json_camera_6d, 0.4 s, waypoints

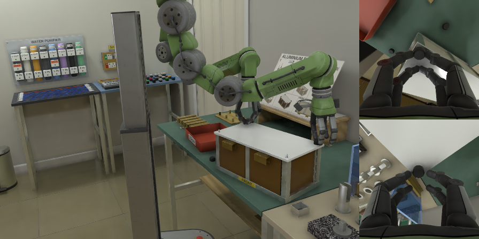R 493 63 1146, 16 94 29, 6 -31 95, 30, tips 18 -23 147, 18 23 147, -18 23 146, -18 -23 146. L 280 3 1391, 2 98 22, 90 8 -43, 19, tips 19 17 146, 18 -18 146, -18 -5 146, -18 6 145. Base. Camera 621, -6 -95 -30
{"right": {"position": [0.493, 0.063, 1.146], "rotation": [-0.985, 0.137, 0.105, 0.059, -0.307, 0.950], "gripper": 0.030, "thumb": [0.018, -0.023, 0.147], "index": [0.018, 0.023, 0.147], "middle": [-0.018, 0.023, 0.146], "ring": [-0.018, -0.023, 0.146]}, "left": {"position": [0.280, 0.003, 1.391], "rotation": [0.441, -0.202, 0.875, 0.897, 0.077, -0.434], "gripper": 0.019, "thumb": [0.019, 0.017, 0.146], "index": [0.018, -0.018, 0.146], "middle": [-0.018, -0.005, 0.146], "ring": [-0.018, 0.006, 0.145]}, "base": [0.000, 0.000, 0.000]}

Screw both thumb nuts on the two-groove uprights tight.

{"right": {"position": [0.491, 0.062, 1.153], "rotation": [-0.931, 0.253, -0.262, -0.328, -0.268, 0.906], "gripper": 0.029, "thumb": [0.018, -0.022, 0.147], "index": [0.018, 0.023, 0.147], "middle": [-0.018, 0.023, 0.146], "ring": [-0.018, -0.022, 0.147]}, "left": {"position": [0.280, 0.004, 1.391], "rotation": [0.441, -0.200, 0.875, 0.897, 0.081, -0.434], "gripper": 0.004, "thumb": [0.019, 0.002, 0.140], "index": [0.018, 0.005, 0.136], "middle": [-0.018, 0.016, 0.134], "ring": [-0.018, -0.014, 0.134]}, "base": [0.000, 0.000, 0.000]}
